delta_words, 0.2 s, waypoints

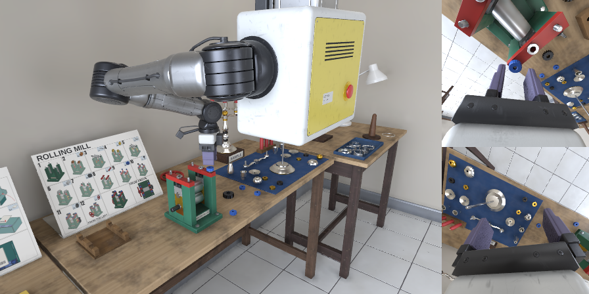R 237 305 1312, 37 93 -5, -12 0 -99, 94. L -48 396 1022, 0 100 0, 16 0 99, 37. Base. Camera 625, -1 32 95, 100 2 0

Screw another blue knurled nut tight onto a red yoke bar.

R right 0 L right 2 up 14 near 2 ccw 9 B500500500
